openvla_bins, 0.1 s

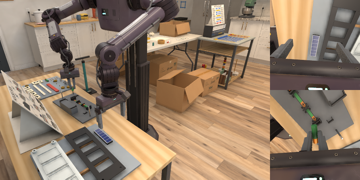R -405 -19 1186, 1 89 46, -96 13 -23, 13. L -97 123 777, 1 89 46, -71 33 -63, 110. Base. Camera 618, -1 -89 -46

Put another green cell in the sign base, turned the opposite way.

140 140 119 128 103 115 0 128 128 128 128 128 128 255 128 128 128
